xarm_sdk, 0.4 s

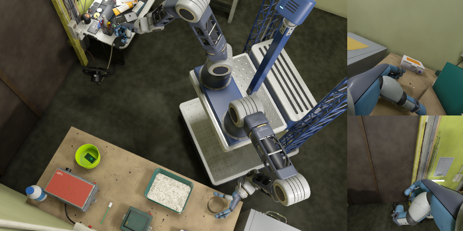R 586 -434 273, 67 21 -71, 30 -95 0, 19, tips 14 18 91, 14 62 92, 5 37 62, -8 34 55. L 424 427 44, 90 -33 -28, -34 -94 0, 81, tips 13 10 103, 18 -89 104, 3 -89 105, -11 -90 102. Camera 702 503 1545, -16 -35 -93, -93 36 2
right.set_servo_cartesian([586.2, -433.9, 273.3, -179.9, -44.7, 17.3])
right.set_gripper_position(200)
right.move_thumb(13.7, 17.7, 90.9)
right.move_index(14.3, 61.6, 92.0)
right.move_middle(5.1, 36.9, 62.2)
right.move_ring(-8.5, 34.0, 55.4)
left.set_servo_cartesian([423.6, 427.1, 43.7, 179.7, -74.0, -19.5])
left.set_gripper_position(850)
left.move_thumb(12.6, 10.3, 103.3)
left.move_index(17.7, -89.0, 104.3)
left.move_middle(3.4, -89.5, 105.3)
left.move_ring(-10.6, -90.1, 102.1)

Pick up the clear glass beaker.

right.set_servo_cartesian([586.1, -433.9, 273.3, -179.9, -44.7, 17.3])
right.move_thumb(13.8, 17.7, 90.9)
right.move_index(14.3, 61.6, 91.9)
right.move_middle(5.1, 36.6, 61.7)
right.move_ring(-8.4, 33.8, 55.1)
left.set_servo_cartesian([423.4, 427.3, 43.8, 179.7, -74.0, -19.5])
left.set_gripper_position(747)
left.move_thumb(12.8, 1.3, 104.1)
left.move_index(17.7, -79.6, 105.3)
left.move_middle(3.4, -80.7, 105.2)
left.move_ring(-10.5, -81.0, 102.2)
